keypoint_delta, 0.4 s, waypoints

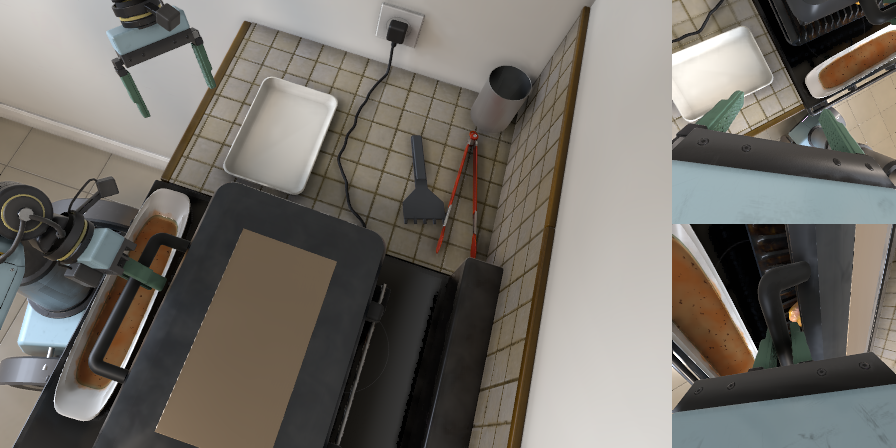R -214 767 228, 63 75 -19, 72 -66 -23, 19. L -201 711 527, 28 85 -44, -83 -1 -55, 106. Camera 883, 7 92 40, 100 -8 0

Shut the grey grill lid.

R501510501508491496483515504 L500500500
